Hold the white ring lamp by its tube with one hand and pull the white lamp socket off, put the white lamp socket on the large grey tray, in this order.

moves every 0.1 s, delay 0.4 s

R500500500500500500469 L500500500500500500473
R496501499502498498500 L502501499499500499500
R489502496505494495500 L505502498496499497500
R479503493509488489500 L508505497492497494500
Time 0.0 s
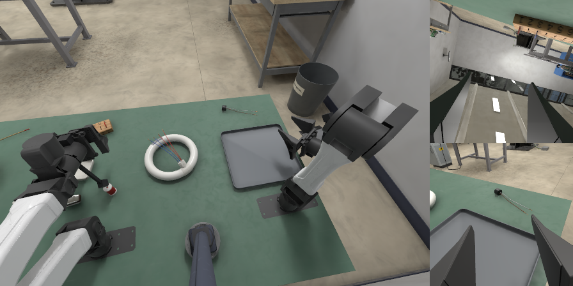C555 R565626359433523571570485570075 L401626340481528594402505478075

R469505490514481484500 L512508495489496491500
R463506488517477481500 L514510494487495489500
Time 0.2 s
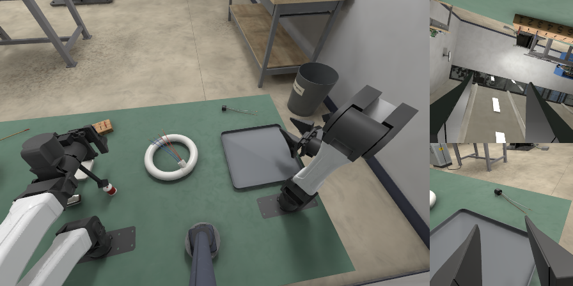C555 R565626359433523571570485570048 L401626340481528594402505479060

R460506486518476480500 L516510493486495488500
R459505485519476479500 L517509493485495488500
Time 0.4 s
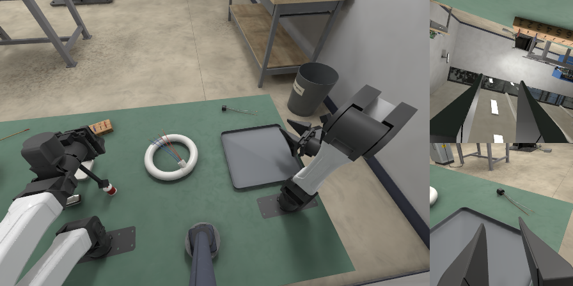C555 R562627358431523569566480573044 L402627339481531593403507478048

R459506485519475479500 L518509493485495489500
R460506485519475479500 L518508493485495489500
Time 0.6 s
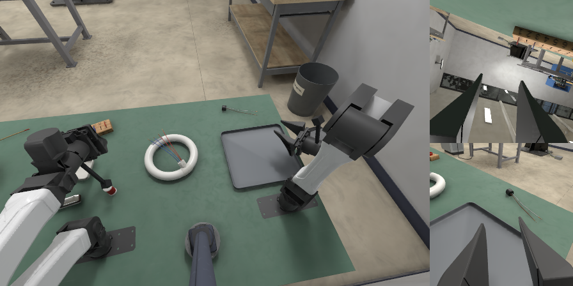C555 R556628356425524562553466578044 L405628339480539590404511474048

R460506484519475478500 L518508492485495488500
R461506485519476478500 L518507492485494488500
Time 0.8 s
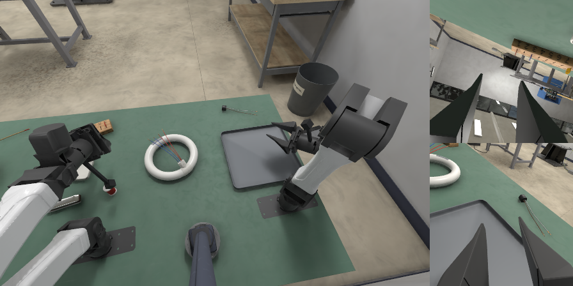C555 R549629354419527552535451580044 L408630337481549585406516470048

R462506486518476479500 L517507492486494489500
R462506487518476479500 L518506493486495488500
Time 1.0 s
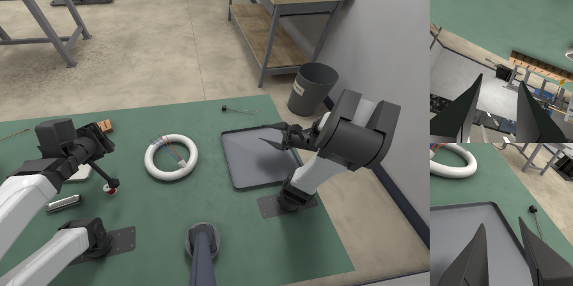C555 R543629352416531545520440578044 L410631337482556581408519467048

R462505487519476479500 L518505493485495488500
R463504487519476479500 L519504493485495488500
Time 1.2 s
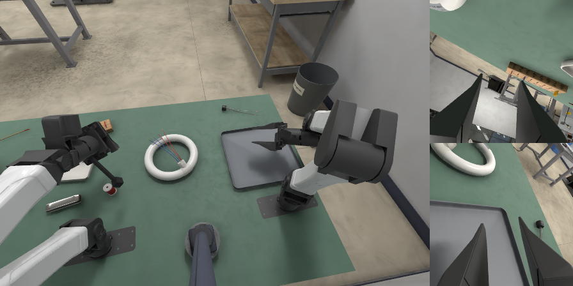C555 R534631348414539533493427568044 L415633335485567573411524461048

R463503487519476479500 L519504492485495488500
R462503487519475479500 L519505492485495488500
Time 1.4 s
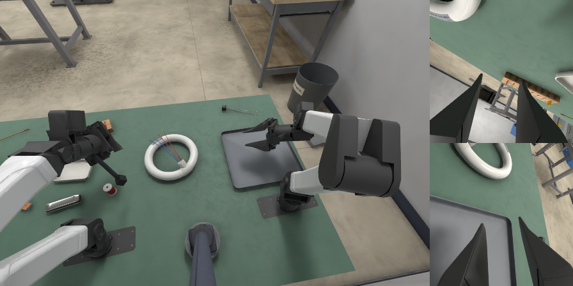C555 R528631346415545527478423560044 L417634334487572568414526456048

R461502487519475479500 L520505492485495488500
R462503487518476479500 L520504493486495489500
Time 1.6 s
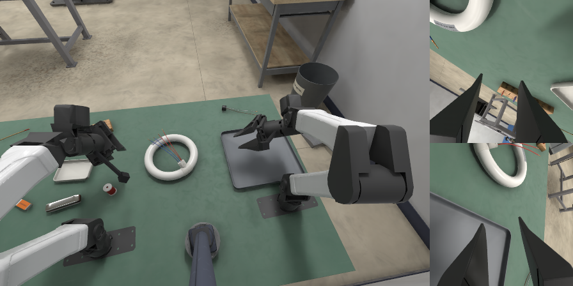C555 R519633343419556519455421541044 L421635333492581559418529450048

R463504487519476479500 L520504492486495488500
R464505487519476478500 L519504492485495488500
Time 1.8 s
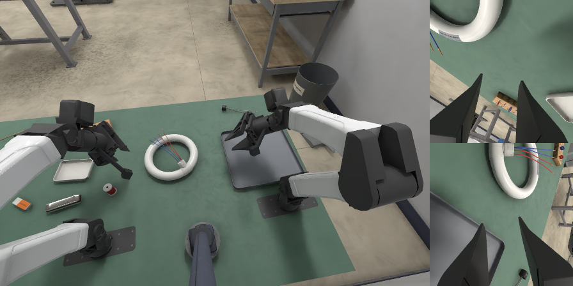C555 R512633340425564514439424523044 L425636331497586551422530444048

R464504488519475478500 L520504491485495488500
R464504489519475478500 L519504492485495488500
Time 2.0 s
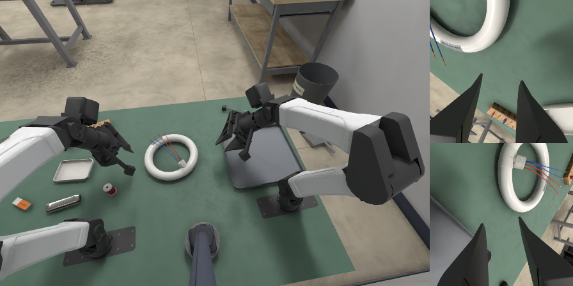C555 R507633339430570511430429508044 L428637330501590544426530441048

R464504489518475479500 L519504492485494488500
R465505489518476480500 L519506493486495488500
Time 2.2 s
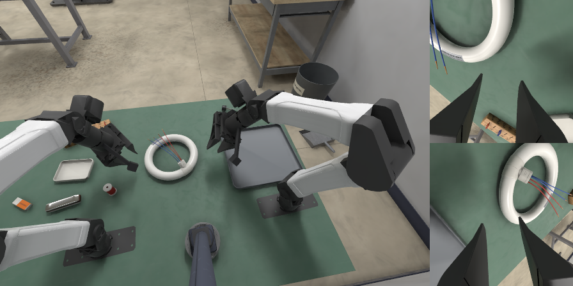C555 R498634336440579510420442484044 L432638328508594534431530434048

R468506490517478481500 L517507494487495489500
R474506492514482484500 L513507496489496491500
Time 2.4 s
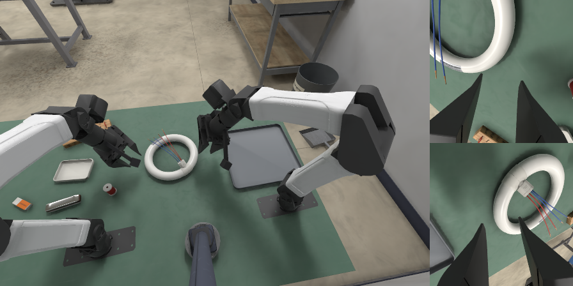C555 R491635334450586512417457464044 L436638327515596526435529429048

R482506495510486488500 L509506497492497494500
R490505498506492493500 L506504498495499496500
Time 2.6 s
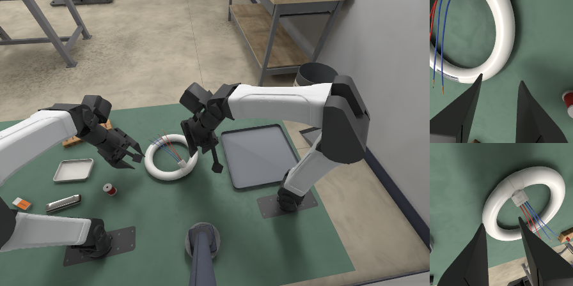C555 R484635332460590515420473447044 L440639326522596517440527424048

R496503500503496496500
hold
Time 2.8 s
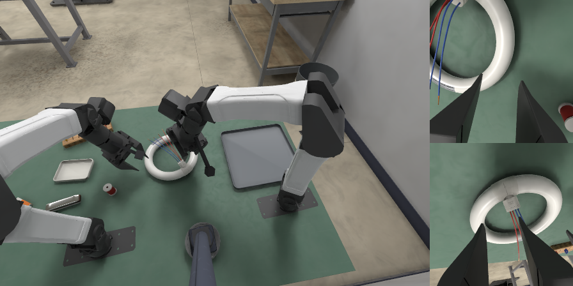C555 R480636330466592519424485437044 L442640325526596512443526422048

L500500500
R500501500500500500500
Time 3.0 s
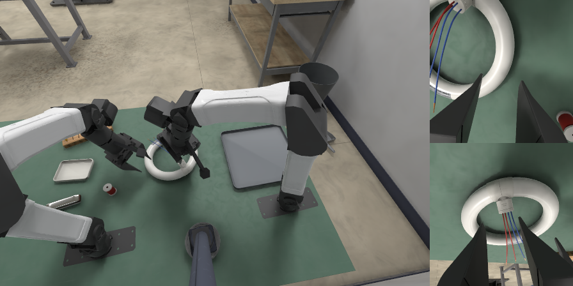C555 R476637329472593523430496429044 L444641324531595507446523419048

R497504502 L503504498
R494509506 L507510496
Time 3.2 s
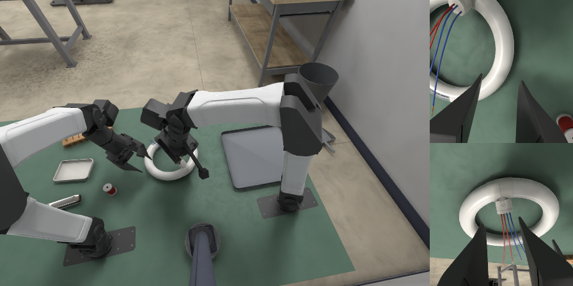C555 R475638329474593524432500427044 L444642324532595505447523419048

R491515508500499501500 L510517496
R490521509 L512522497
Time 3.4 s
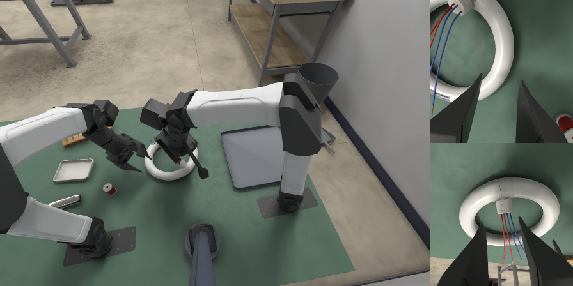C555 R475638329474593524432500427044 L444642324532595505447523418048

R492524506 L512525498501500500500
R496523502 L510524499
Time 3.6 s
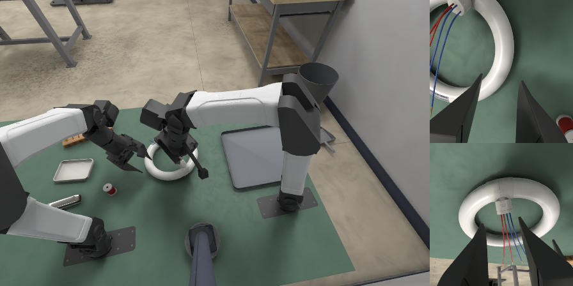C555 R474638329474593524432500427044 L445642324532595505447523419048

R499518500 L508519500
R500513499 L505514500
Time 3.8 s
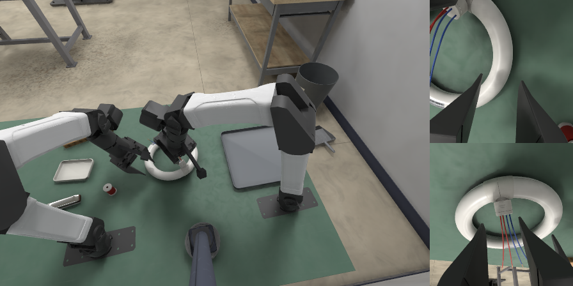C555 R472642331473593524432499426044 L447646323532595505447523419048

R500508499 L503508500
hold
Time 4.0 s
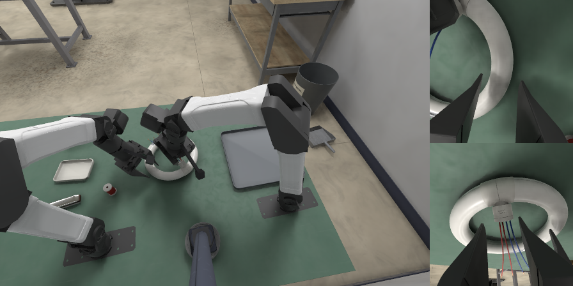C555 R471646332473593524432499426044 L449651323532594506447523419048

hold
hold
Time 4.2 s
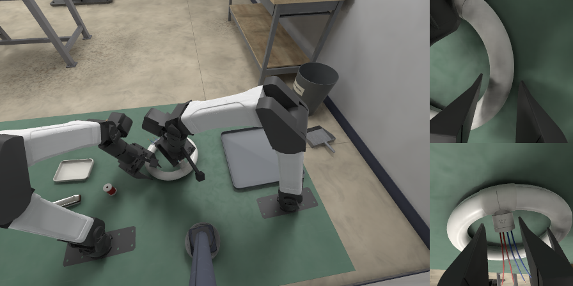C555 R471649332473593524432499426044 L450654323532594506447523419048

L500501500500499500460
L501501499500499500460
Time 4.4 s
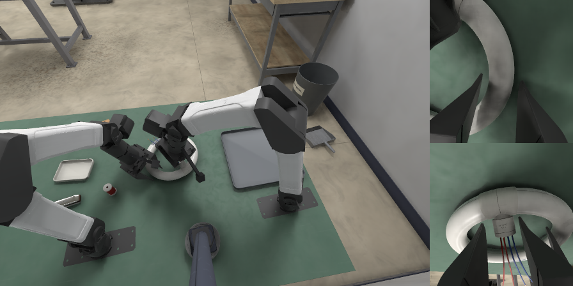C555 R471651332473593524432499426044 L451655323533594506447523419048

L501501499500500500463
hold
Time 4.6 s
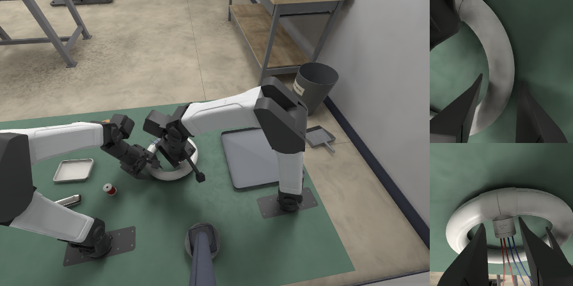C555 R471651332473593524432499426044 L451655323533594506447524419048

hold
hold
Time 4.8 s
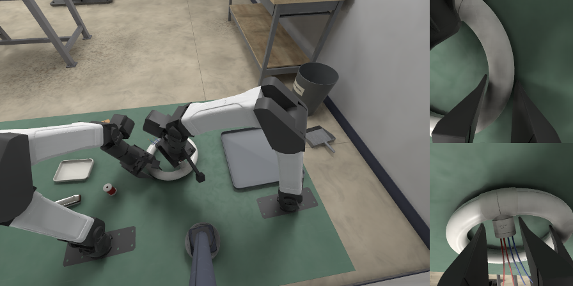C555 R471651332472593524432499426044 L451656323533594506447524419031

hold
R501502499500499500460
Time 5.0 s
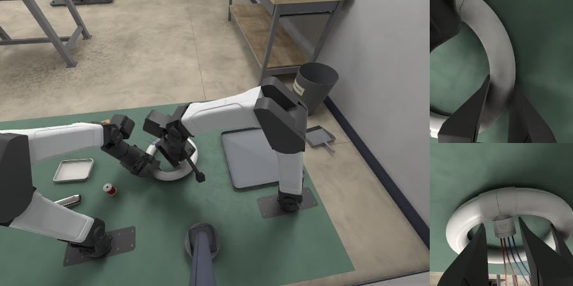C555 R471651332472593524432499426044 L451656323533594506447524419030

R500502498500499500460
R501502498500499500460
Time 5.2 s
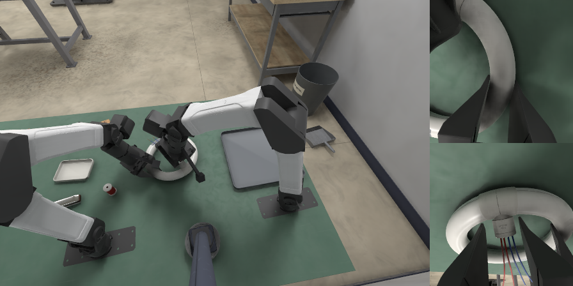C555 R471651332472593524432499426044 L451656323533594506447524419030

R502501499501499500475 L499501497
R497498503502500502500 L497504492497501502500
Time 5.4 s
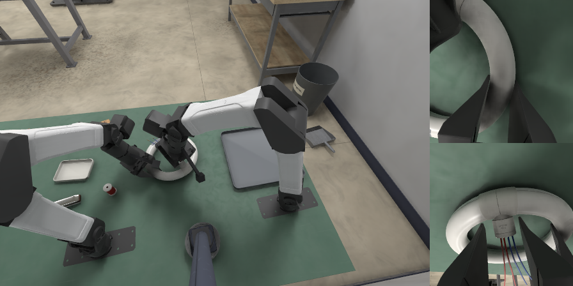C555 R471651332472593524432499426044 L451656323533594506447524419030

R491494507503501504500 L495506485494502504500
R485491510505501507500 L492509479491502506500
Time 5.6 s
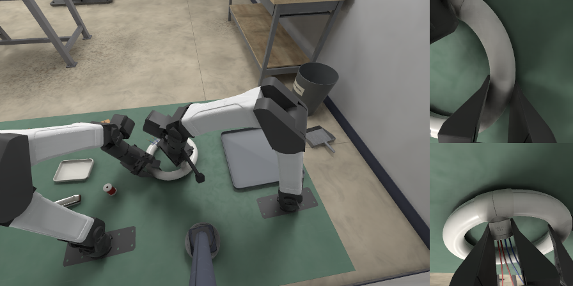C555 R470651331471593524433498426024 L451656323533594507447524418030

R479487514506501510500 L489511474489503508500
R474485516508501512500 L487512470488503509500
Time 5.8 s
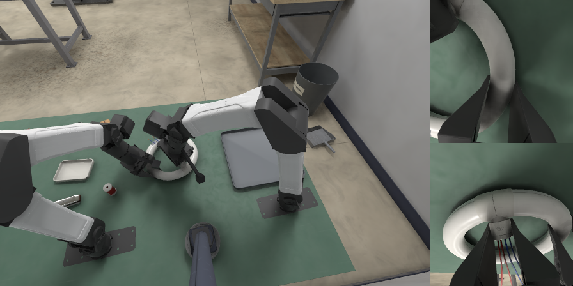C555 R470651331471592524433498426024 L451656323533594507447524418030

R471483518509502514500 L485513465486504510500
R468481519509502515500 L483513464485505511500
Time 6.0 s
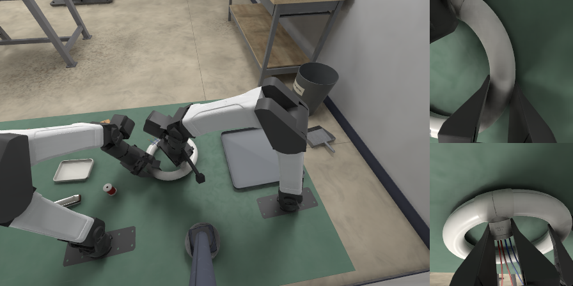C555 R470651332470592524433498426024 L451656322533594506447523418030

R465479521510502517500 L482514462484505512500
R463477522510502518500 L481513459484505512500
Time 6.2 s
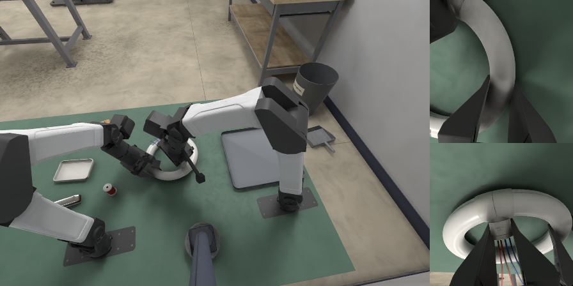C555 R470650332470592525433498426024 L451656322532595505447522418030

R461476522511503519500 L480513457483506513500
R460475523511503520500 L478513455482506513500
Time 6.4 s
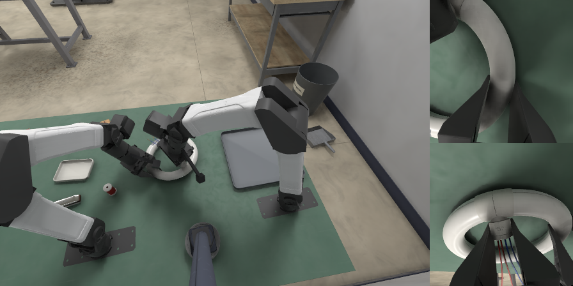C555 R470650332470592525433498426024 L451657321532595504447522418030

R462478521510503518500 L477514453481506514500
R480487512 L477514454481505514500
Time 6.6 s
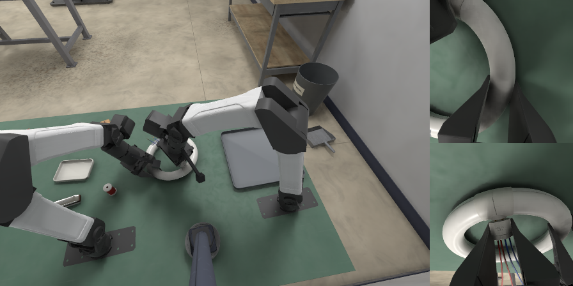C555 R470650333469592526433498426024 L451657321532595503447521418030

hold
hold
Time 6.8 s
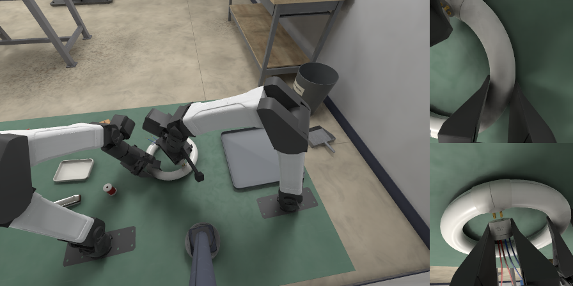C555 R466647335464589530432497426024 L451657321532595503446521418030

hold
hold
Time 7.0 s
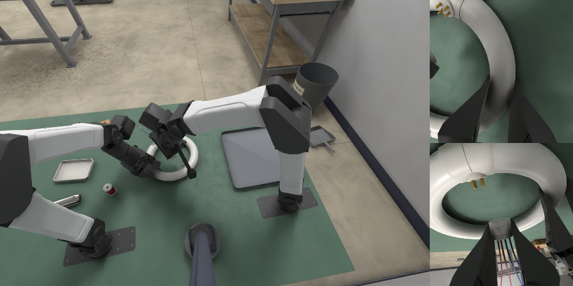C555 R460644338456583534432494427024 L451657320532595503446521418030

hold
hold
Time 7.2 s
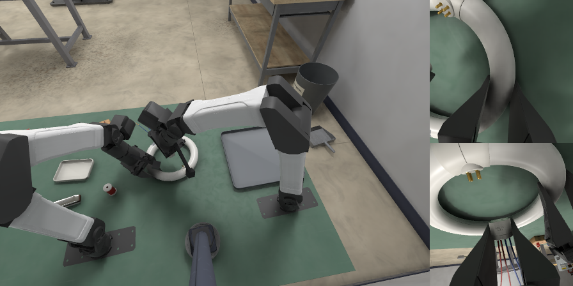C555 R460643338456583535432494427024 L451657320532595503446521419030

hold
R505496502500500501500 L479511461484504513500
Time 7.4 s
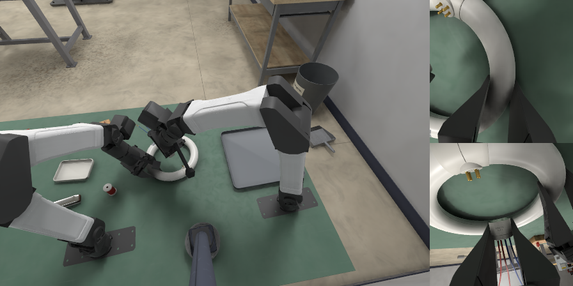C555 R460643338455583535432494427024 L451657320532595503446521418030

R515493502500499500500 L482509467487503511500
R531491501499497498500 L486506476490502508500
